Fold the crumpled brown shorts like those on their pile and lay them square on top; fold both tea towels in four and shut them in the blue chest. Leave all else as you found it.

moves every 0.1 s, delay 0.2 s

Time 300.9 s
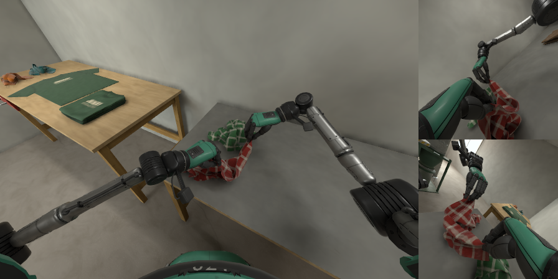C545 R543600354469595501405469501000t516543625i522551626m505549626r488547622l472549609e594575276 L506598321539588529434548442000t513456624i522451625m504451626r488453622l472451610e398584254 E500542

R501480503500503502500 L491483506497482504500
R502480503500503502500 L491482506498481504500
R502480502500503502500 L490481507498482504500
R501479501500503502500 L490480507497482503500
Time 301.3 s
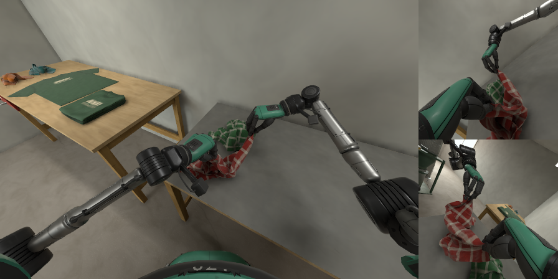C545 R543592355466594502406466505000t516543625i522551626m505549626r488547622l472549609e595573276 L502591324526590534449543425000t513456624i522451625m504452626r488453622l472451610e405590255 E500542

R500478501500505503500 L490480507498484503500
R500477500500508503500 L489480508499488502500
R500477499501512503500 L488479509500494502500
R500475499501515503500 L486476511502499500500
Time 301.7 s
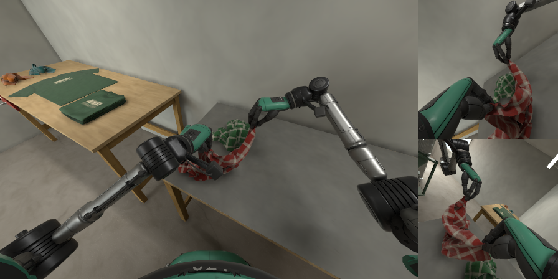C545 R543583356463593505408462512000t516543625i522552626m505549626r488547622l472549609e597572276 L497583327515592536465539415000t513455624i522451625m504452626r488453622l472451610e413592260 E500542

R499474499501517503500 L484474512503503500500
R499472499501518503500 L481472515503504499500e484485509
R498470498502518503500e515496486 L480471517502504499500
R498469498502518503500 L480469518503504499500
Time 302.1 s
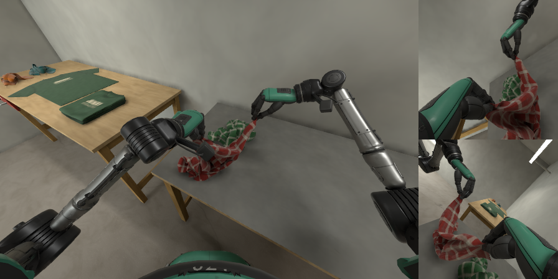C545 R543573356461591515415459532000t517543625i522552626m505548626r488547622l472549609e602573270 L491573332516591538464541416000t513455624i522451625m504452626r488453622l472451610e410588265 E500542

R499469498501517503500 L480468519503504499500
R499469499501517503500 L479469519503504499500
R499471499501515503500 L480471518502503499500
R499477499501512502500i497474487 L484476514502502499500
